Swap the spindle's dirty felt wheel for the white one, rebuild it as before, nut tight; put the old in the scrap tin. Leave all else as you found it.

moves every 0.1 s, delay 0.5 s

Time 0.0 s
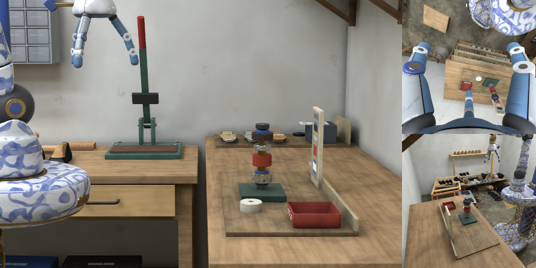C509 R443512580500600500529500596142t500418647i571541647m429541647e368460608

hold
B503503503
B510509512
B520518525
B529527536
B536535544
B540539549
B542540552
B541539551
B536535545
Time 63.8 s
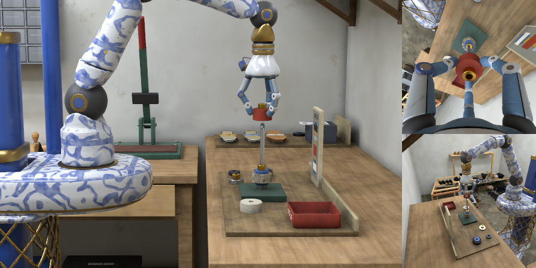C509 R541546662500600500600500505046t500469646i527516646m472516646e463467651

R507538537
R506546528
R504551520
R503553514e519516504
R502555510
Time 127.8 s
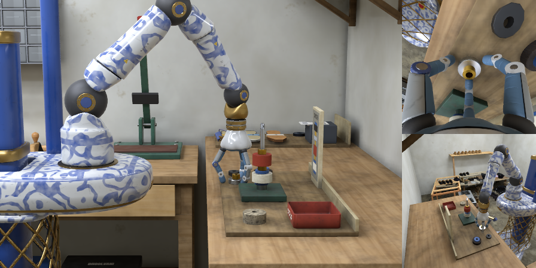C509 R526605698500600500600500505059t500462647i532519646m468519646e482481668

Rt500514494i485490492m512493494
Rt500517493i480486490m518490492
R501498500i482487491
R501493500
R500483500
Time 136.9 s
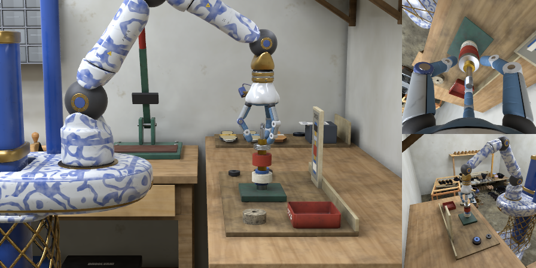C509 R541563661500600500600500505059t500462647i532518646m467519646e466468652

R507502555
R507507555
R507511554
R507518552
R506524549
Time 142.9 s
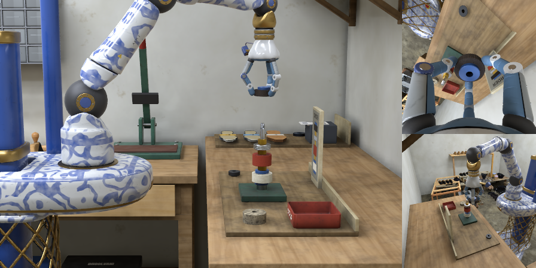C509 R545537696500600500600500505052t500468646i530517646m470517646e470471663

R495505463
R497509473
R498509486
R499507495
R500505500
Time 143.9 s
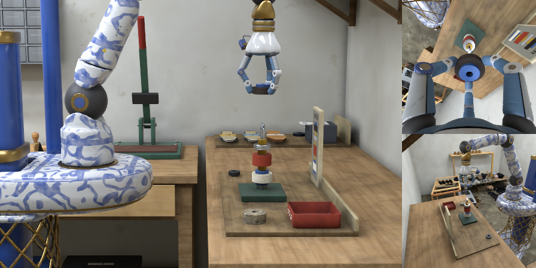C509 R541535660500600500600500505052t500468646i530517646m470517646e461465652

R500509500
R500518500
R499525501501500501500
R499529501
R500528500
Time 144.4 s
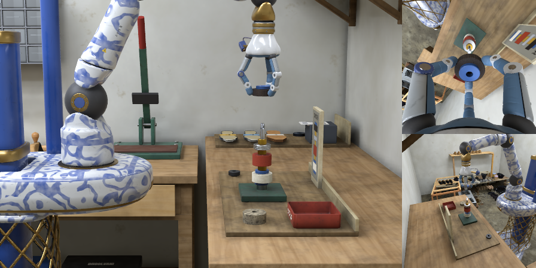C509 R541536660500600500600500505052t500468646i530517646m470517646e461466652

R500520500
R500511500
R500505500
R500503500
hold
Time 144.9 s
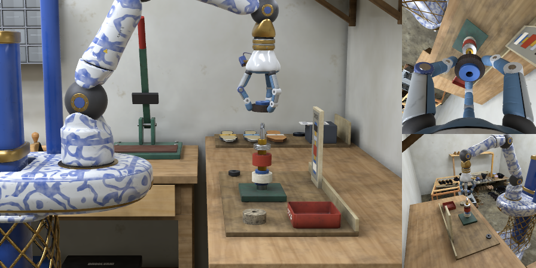C509 R541549660499600501600501505052t500468646i530517646m470517646e463467652

hold
hold
hold
hold
R499501500
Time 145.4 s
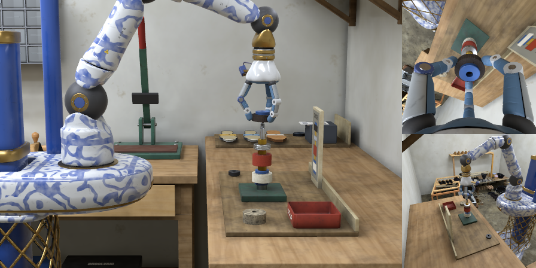C509 R541553660499600501600501505052t500468646i530517646m470517646e464467652

R499502500
R499503500
R500504500
R500504500
R500503499
R499502500
R499501500
hold
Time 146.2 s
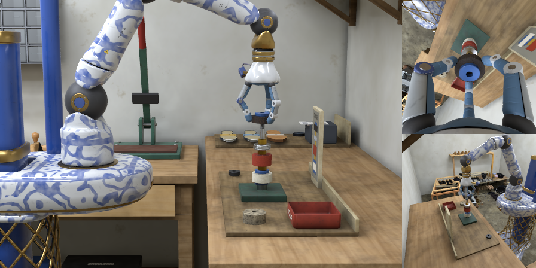C509 R541555660499600501600501505052t500468646i530517646m470517646e464467652

R500500500
hold
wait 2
R500502500
R500506500
R500508500
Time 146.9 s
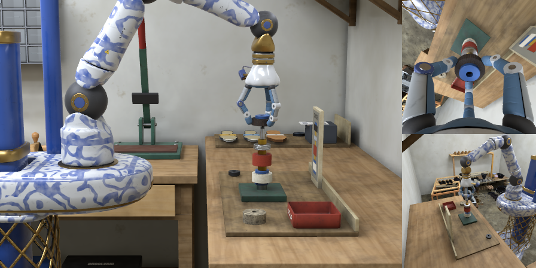C509 R541556660499600501600501505052t500468646i530517646m470517646e465468651

R500508500
R500506500
R500505500m521490493
R500506500
hold
hold
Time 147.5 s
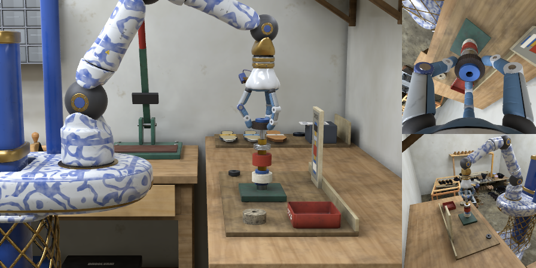C509 R541559660499600501600501505052t500468646i530517646m470517646e466468651

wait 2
R500509500
R499512500
R500512500500500500500
R499509500500500499500
R500508500
R500505500
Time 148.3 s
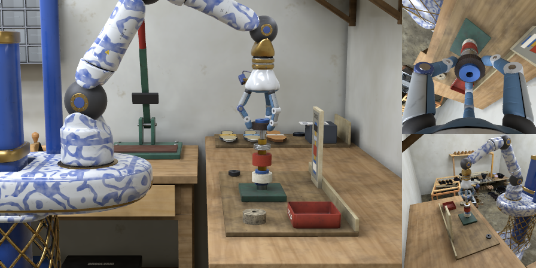C509 R541560660499600501600501505052t500468646i530517646m470518646e466468651

R500502500
hold
hold
Rt500508498i489493497m511494497
Rt500501500i499500500m501500500
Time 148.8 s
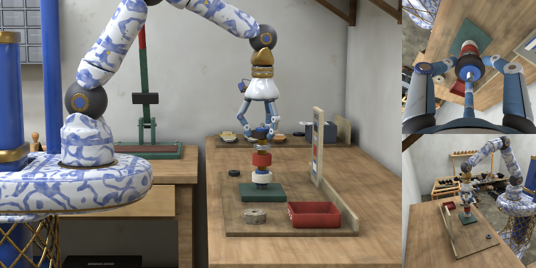C509 R541565660500600501600500505052t500468646i530518646m470518646e467469651

R500499500t500499500i501500500m499500500
R500497500t500498500i501501500m499501500
R500493500t500498500i501501500m499501500
R500486500t500498500i502501500m498501500
R499477500t500493500i505503500m494503500
R498470503m496502500
R496471515i503501500
R494479528
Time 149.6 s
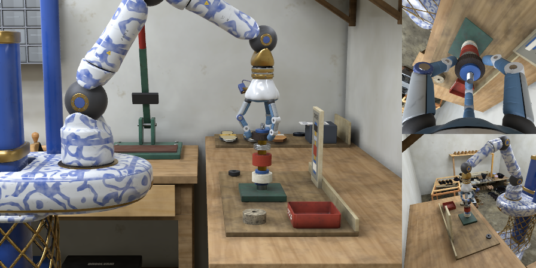C509 R541564660500600501600500505056t500466647i532519647m468519647e467469651

R491489541t500499500
R489497548
R488502551
R488505551500500500500
R488510550e505504512
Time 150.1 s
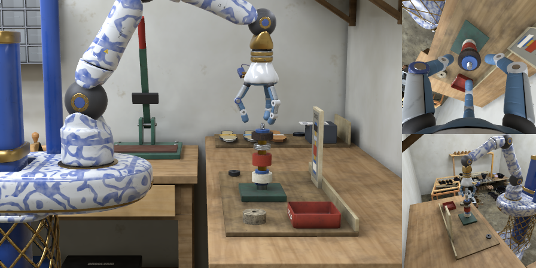C509 R539552664500600501600500504067t500459647i536521647m464521647e462466654

R489514549
R489520547
R490525544
R491533539
R492539533
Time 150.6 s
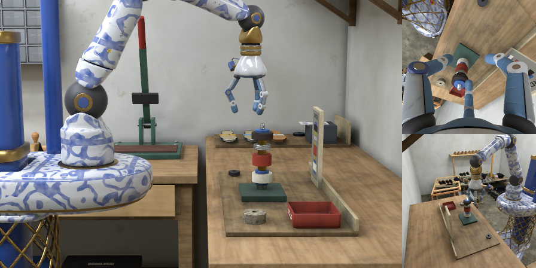C509 R533552690500600500600500505068t500458647i536521647m464521647e462466661

R494544525
R495547518
R497546510
R498541505
R500529502
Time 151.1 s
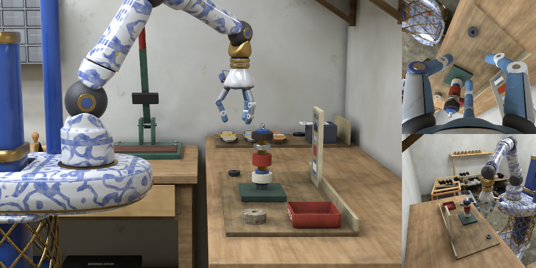C509 R528565713500600500600500505068t500458647i536521647m464521647e469472670

R500517501
R499508500
R500504499
hold
hold
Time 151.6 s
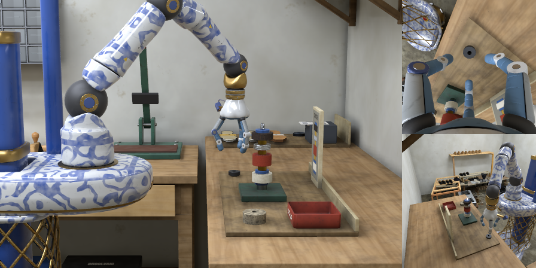C509 R526590720500600500600500505068t500458647i536521647m464521647e477480677

hold
hold
hold
R499506500t500505500i495498500m505498500
R499513500
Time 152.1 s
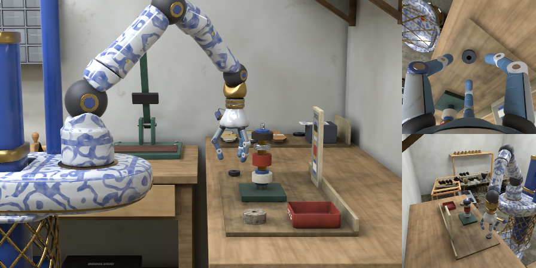C509 R526592720500600500600500505068t500458647i536521647m464521647e478481677

R499522500t500505500i496498500m504497500
R499527500t500505500i496497500m504497500
R500524500t500502499i497498499m503498499
R500517500t500507498i490494497m510495497
R500508500t500501500i498499500m502499500
Rt500506499i492496498m508495498
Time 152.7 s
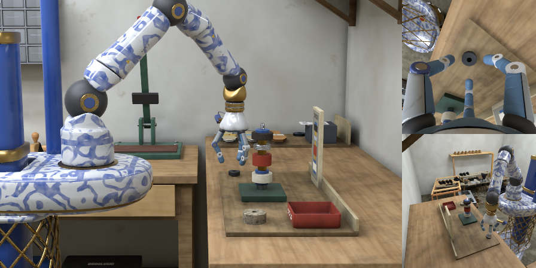C509 R526599720500600500600500505058t500463647i532519647m468519647e480483678

Rt500499501i503502501m497501501
Ri502501501m498501501
Rt500500501i501500501m499500501
Rt500507501i494496501m506497501
Rt500511500i490494500m510495500
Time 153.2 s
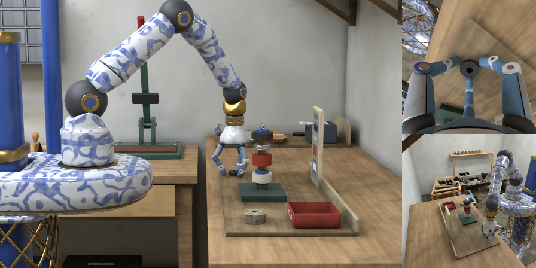C509 R526605720500600500600500505043t500469646i525515645m475514645e483487680

Rt500501500i498499500m502499500
Rt500507498i491495497m509495497
Rt500512494i485491492m516491492
Rt500515494i482490491m518490491
R500495499t500511496i486492494m514492494
R500489499
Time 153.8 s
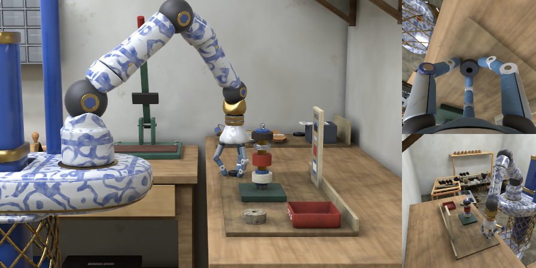C509 R526605720500600500600500505034t500475647i522513647m478513647e483486680

R500478500t500510496m513492494
R500468499500498500500i486493494
R500457498500491500500
R501451496500482500500t500511496i485492493m514491493
R502448492500472500500t500512495i483491492m516490492e487483478
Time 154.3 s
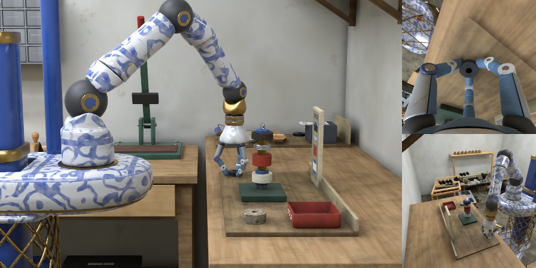C509 R526603720500600500600500505032t500476646i521512646m480512646e482485680

R503447489499463500500t500514494i481490490m518489490
R504448485499459500500t500515494m519489490
R505450482500458501500
R506452476500457501500
R507455471500457500500
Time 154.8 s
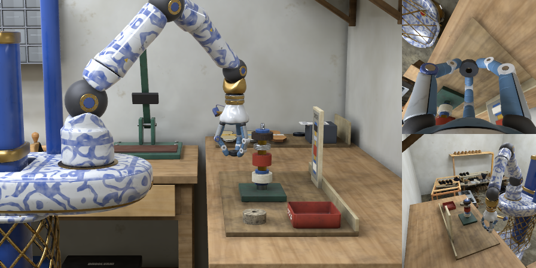C509 R527580718501600501596499529031t500476646i521512646m479512646e474476672

R508460466499458500500
R510465460499458500500
R512472456500458500500
R512478452500457500500
R512485450499458500500
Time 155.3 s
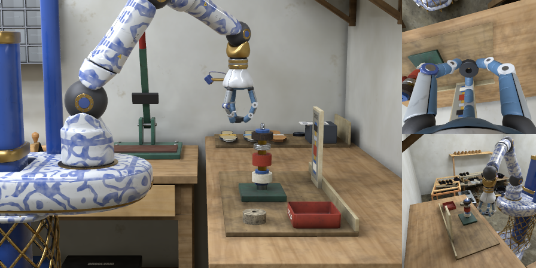C509 R529554707500600501548499587031t500476646i520512646m480512646e467469660

R512491450499458500500
R512496450499458500500
R512500452500459500500
R509505461500466500500
R506509471499475499500e503505482
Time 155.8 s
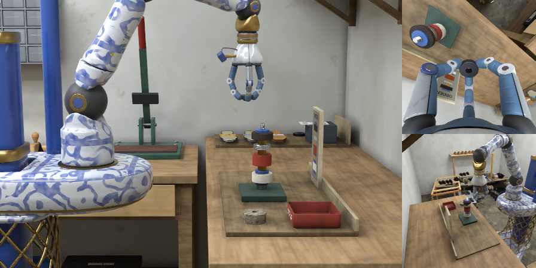C509 R535540684500600500474500596031t500476646i520512646m480512646e462467649

R503510485499487499500e502503489
R501508495
R500505500500499500500
R500503500500500500500
hold
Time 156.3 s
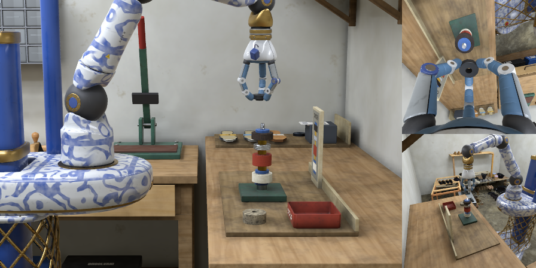C509 R540541662500600500421500561031t500476646i520512646m480512646e463469639

hold
R500500500
hold
hold
hold
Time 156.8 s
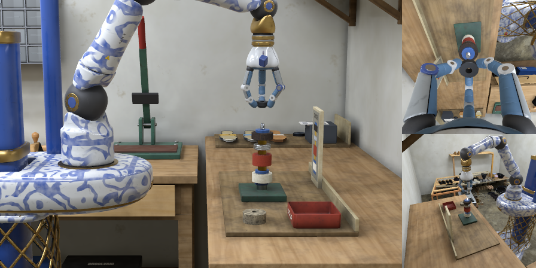C509 R541544660500600500418500558031t500476646i520512646m480512646e464469637

R500503500
R501508500499500500500
R501515500
R501519500
R500515500
R500509500
R500505500
R500503500
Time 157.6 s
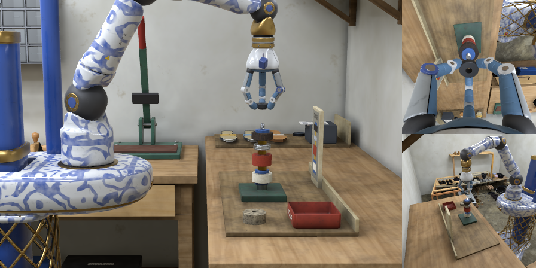C509 R541547660500600499418500558031t500476646i520512646m480512646e465470637

hold
hold
hold
hold
hold
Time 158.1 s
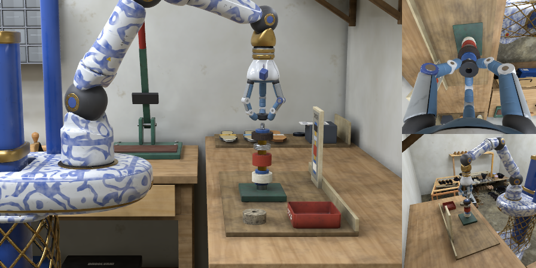C509 R541553660500600499418500558031t500476646i520512646m480512646e466471637

R500501500
R500503500
R500504500
R500504500
R500504500
R500504500
hold
R500501500
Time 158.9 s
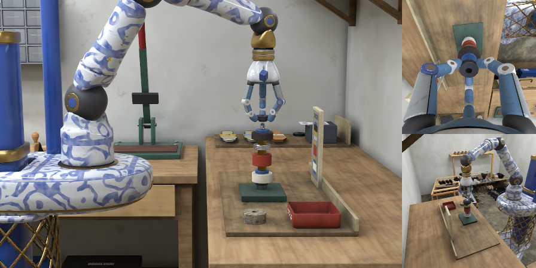C509 R541554660500600499418500558031t500476646i520512646m480512646e467471637

hold
hold
hold
R499502500
R499503500
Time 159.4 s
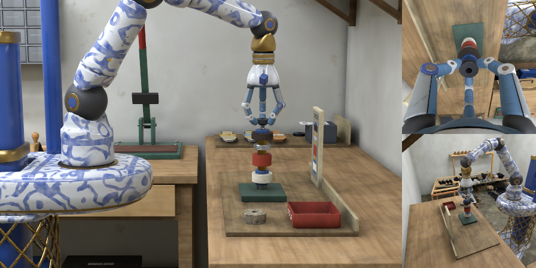C509 R541556660500600499418500558031t500476646i520512646m480512646e467471636

R500504500
R500504500500503500500
R500503500500516500500
R500501500500532499500
R500501500500546499500
R500501500500555500500
R500501500500560500500
